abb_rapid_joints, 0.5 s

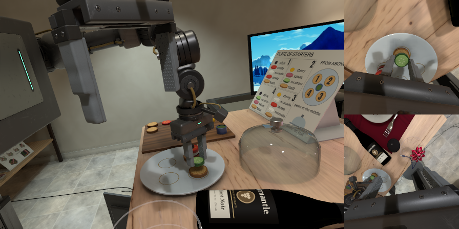R joints 137 31 -115 122 -69 34 -141, 431 -213 305, 0 0 -100, -64 -77 0, 110. L joints 97 5 -112 92 -68 7 122, 512 56 56, 0 0 -100, -81 -58 0, 37. Torso joints 802. Base. Camera 464 -450 349, 0 95 -30, 99 -5 -15
T_ROB_R: MoveAbsJ [137.0,30.6,-114.7,122.0,-69.4,34.2,-141.1], vmax, fine, tool0;
T_ROB_R: g_MoveTo 110.0;
T_ROB_L: MoveAbsJ [97.1,5.5,-112.2,91.7,-68.5,6.5,121.6], vmax, fine, tool0;
T_ROB_L: g_MoveTo 36.8;
Set_torso [802.2];
Set_base [0.0,0.0,0.0];

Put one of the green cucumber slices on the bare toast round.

T_ROB_R: MoveAbsJ [136.9,30.6,-114.7,121.9,-69.4,34.1,-141.2], vmax, fine, tool0;
T_ROB_L: MoveAbsJ [94.6,5.0,-113.2,90.0,-67.3,4.6,120.4], vmax, fine, tool0;
T_ROB_L: g_MoveTo 48.8;
Set_base [0.1,0.0,0.0];
